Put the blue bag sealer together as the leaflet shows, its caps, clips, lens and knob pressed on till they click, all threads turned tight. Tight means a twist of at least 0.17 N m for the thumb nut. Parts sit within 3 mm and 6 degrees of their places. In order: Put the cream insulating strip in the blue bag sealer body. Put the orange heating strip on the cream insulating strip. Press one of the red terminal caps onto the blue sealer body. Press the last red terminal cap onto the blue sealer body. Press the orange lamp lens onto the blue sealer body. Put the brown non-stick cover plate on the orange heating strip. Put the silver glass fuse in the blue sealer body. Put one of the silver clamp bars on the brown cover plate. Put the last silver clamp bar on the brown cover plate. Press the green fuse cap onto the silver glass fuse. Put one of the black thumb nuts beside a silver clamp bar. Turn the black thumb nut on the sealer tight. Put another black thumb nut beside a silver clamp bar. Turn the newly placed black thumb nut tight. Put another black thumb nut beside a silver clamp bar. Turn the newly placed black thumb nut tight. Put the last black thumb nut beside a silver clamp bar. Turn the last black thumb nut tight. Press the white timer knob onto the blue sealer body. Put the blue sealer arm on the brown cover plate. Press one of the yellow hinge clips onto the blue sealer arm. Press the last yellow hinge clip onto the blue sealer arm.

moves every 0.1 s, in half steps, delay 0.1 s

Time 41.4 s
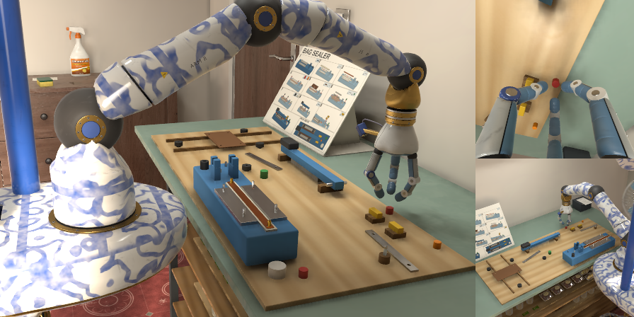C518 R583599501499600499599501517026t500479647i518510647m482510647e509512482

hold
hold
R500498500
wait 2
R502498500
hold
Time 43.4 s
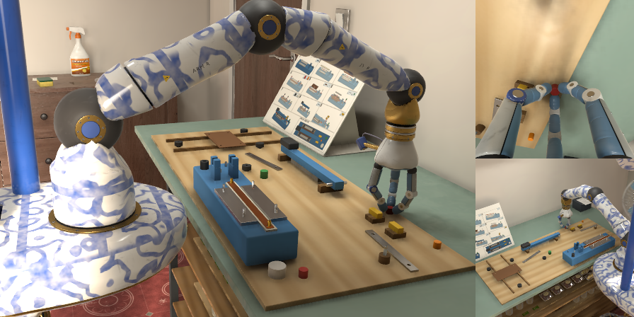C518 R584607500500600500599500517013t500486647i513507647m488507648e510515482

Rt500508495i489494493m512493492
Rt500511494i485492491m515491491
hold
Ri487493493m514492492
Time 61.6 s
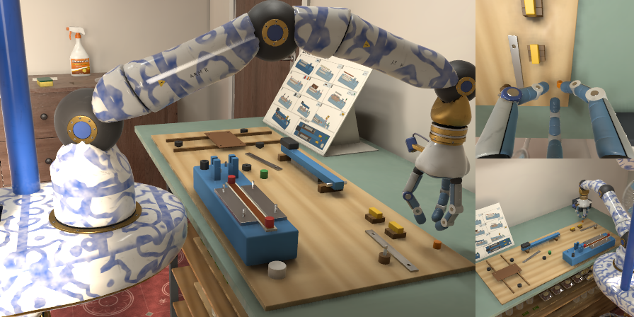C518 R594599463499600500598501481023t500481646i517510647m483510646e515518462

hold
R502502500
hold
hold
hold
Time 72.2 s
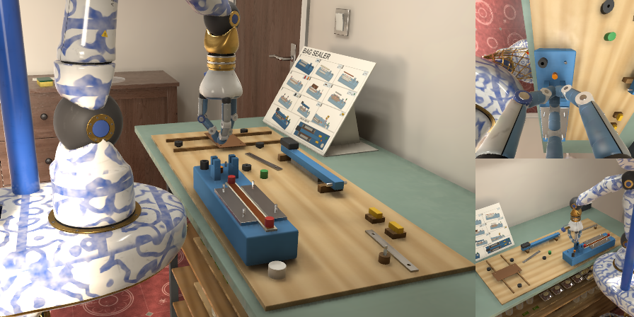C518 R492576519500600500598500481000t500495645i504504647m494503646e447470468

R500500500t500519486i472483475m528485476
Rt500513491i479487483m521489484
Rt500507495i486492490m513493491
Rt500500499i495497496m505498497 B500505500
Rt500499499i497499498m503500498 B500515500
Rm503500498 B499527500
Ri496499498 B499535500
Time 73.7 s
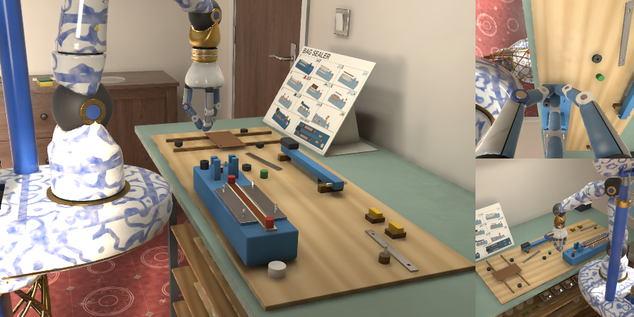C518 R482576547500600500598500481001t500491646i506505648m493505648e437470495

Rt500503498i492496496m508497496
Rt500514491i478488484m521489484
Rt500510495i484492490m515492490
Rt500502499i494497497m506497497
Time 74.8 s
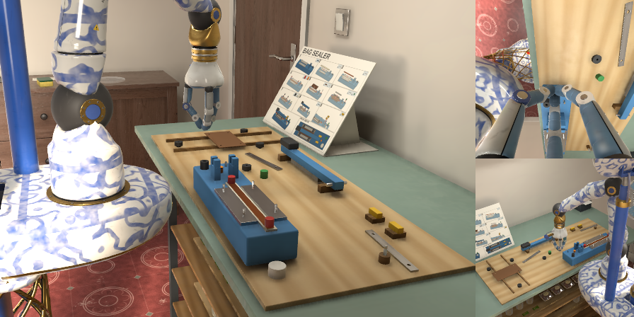C518 R482576547500600500598500481000t500492646i506505647m493504647e437469495

R500482502500498500500t500469504i532519503m468519503
R501486508500492500500t500451501i547528500m454527500
R504494518500486500500t500461499i542524498m460524498
R505500523500480500500t500473497m475515496
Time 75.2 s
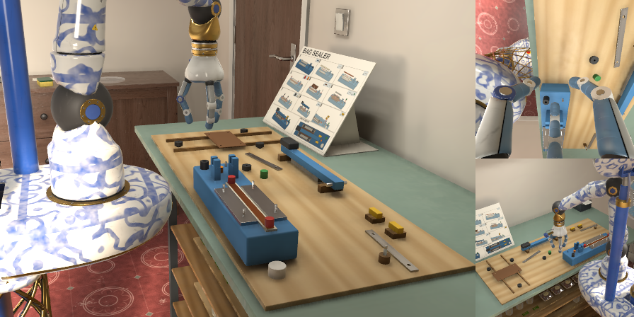C518 R482573548500600500599500486086t500449649i544527650m456526649e436469495

R506504527500476500500i510505497m489506497
R506506531500472500500m496502499
R507510535500468500500
R508512541500464500500
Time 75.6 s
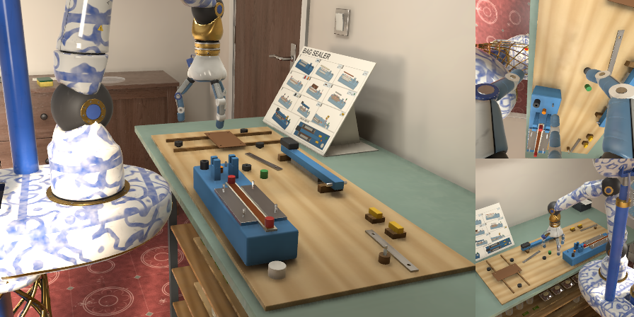C518 R484574555500600500600500506109t500438647i554532647m445532647e441471499

R508512543502462500500m501499500
R508514545502460500500i500499500
R509514547502458500500
R509516549500458500500
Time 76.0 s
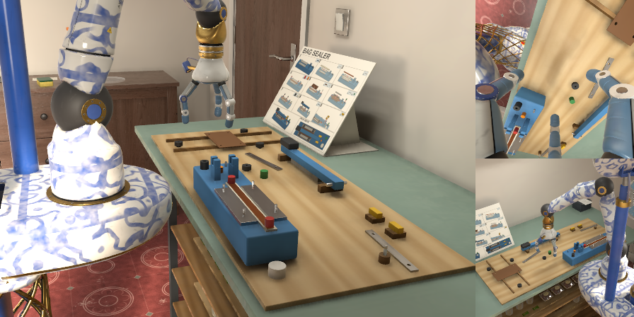C518 R485577564500600500594500534109t500438647i554532647m446531647e448473506

R511516549500458500500
R509516549502458500500
R511516547502460500500
R509516547502460500500
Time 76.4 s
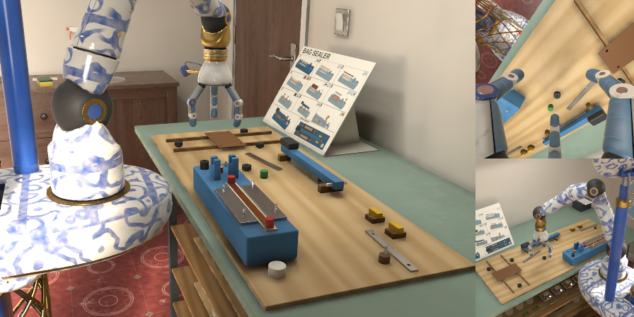C518 R487580574499600500579501561109t500438647i554531647m446531647e454477513

R511518547502458500500
R509516547502458500500
R509516547502458500500
R509516549502460500500
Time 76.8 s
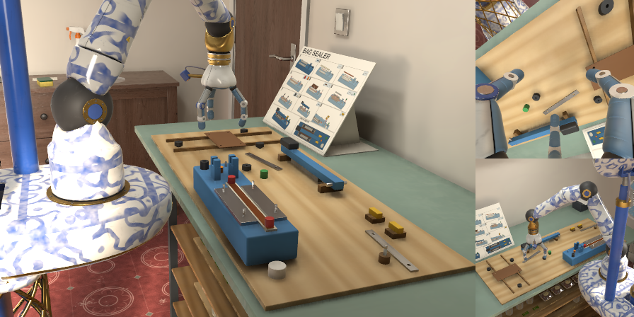C518 R489584584499600500557501582109t500438647i554531647m446531647e461483519

R509518549502460498500
R509518547500458498500
R511518547500458500500
R511518547502458500500
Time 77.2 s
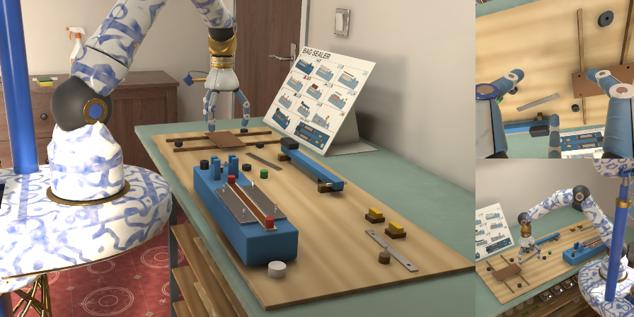C518 R491588594500600499530501595109t500438647i554531647m446531647e466490527

R509518547502460500500
R508518545502460500500
R508518543502462500500
R509518539502464500500
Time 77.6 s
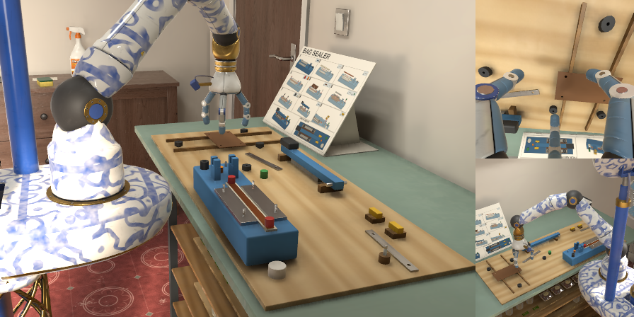C518 R493592604499600500502500600109t500438647i554531647m446531647e471497533

R507516537500468500500
R505516536500472500500
R504514530502474498500
R505514523502478498500
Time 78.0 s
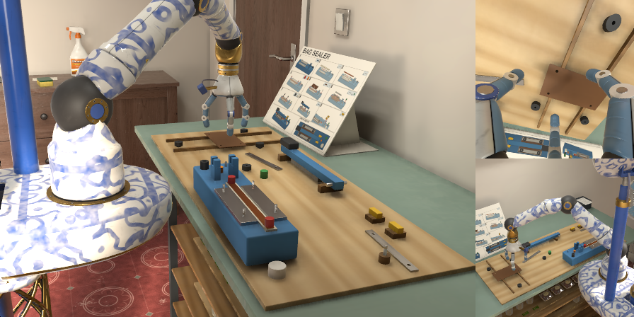C518 R495595611500600500480500598109t500438647i554531647m446531647e473504539

R505512522502482500500
R504512518500486500500
R502510514500488500500
R501508508502492500500
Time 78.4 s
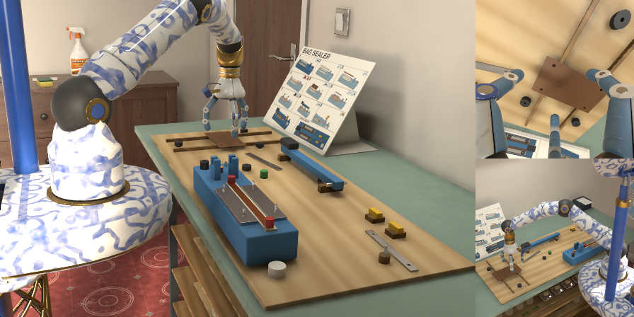C518 R496597615500600499469500595109t500438647i554531647m446531647e474509542

R501506504502496500500
R500504502500498500500
hold
hold
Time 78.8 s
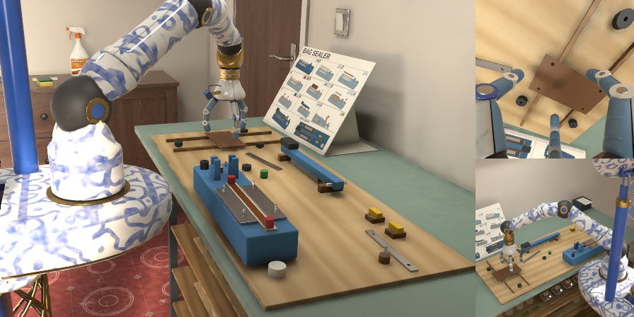C518 R496599616500600500467500594109t500438647i554531647m446531647e474510542

hold
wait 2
R500510498
R500520498
R500528498
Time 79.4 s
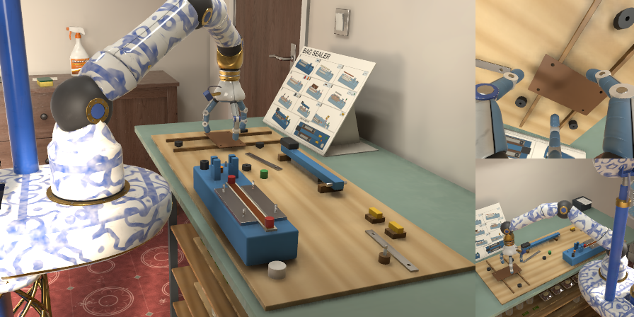C518 R496601616500600500467500594109t500438647i554531647m446531647e474511543

R500528500
R500524500
R500516500
R500508498
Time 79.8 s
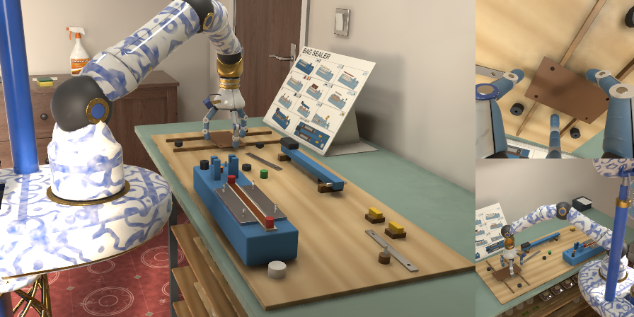C518 R496606616500600500467500594109t500438647i554531647m446531647e475513544

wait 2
Rt500502500i498499500m502499500
Rt500504500i496498500m504498500
hold
Rt500503500i496498500m504498500
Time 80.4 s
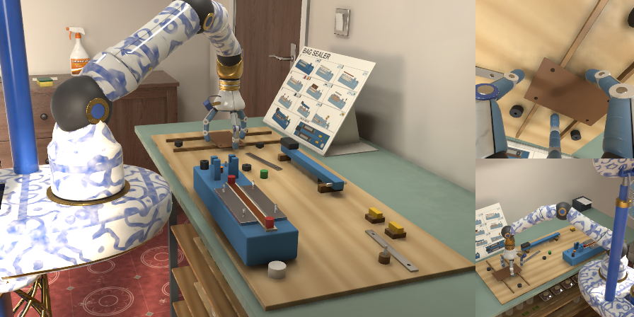C518 R496606616500600500467500594104t500440647i552530647m448530647e475513544

Rt500502500i496498500m504498500
Ri496497500m504498500
Rt500502500i496497500m504497500
Rt500503500i496497500m504497500
Rt500503500i496498500m504497500
Rt500503500i500501500m500501500
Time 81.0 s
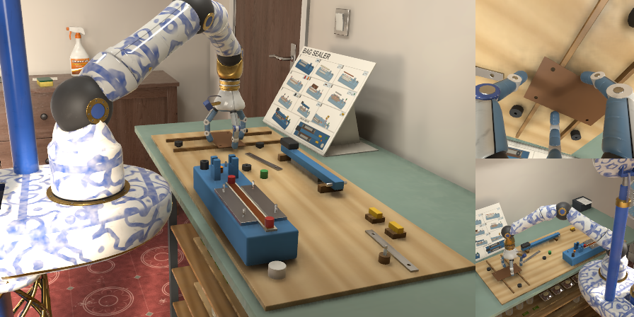C518 R496606616500600500467500594092t500444647i546526647m454526647e475513544

Rt500503500i500501500m499501500
Rt500503500
Rt500504500
Rt500504500
Rt500504500
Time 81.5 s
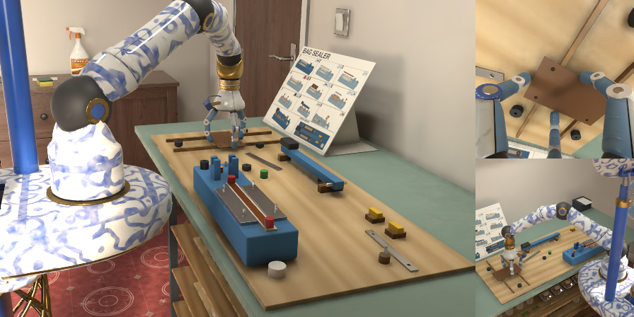C518 R496606616500600500467500594089t500450647i546527647m453527647e475513543

Rt500505500
Rt500505500
Rt500505500
Rt500505500
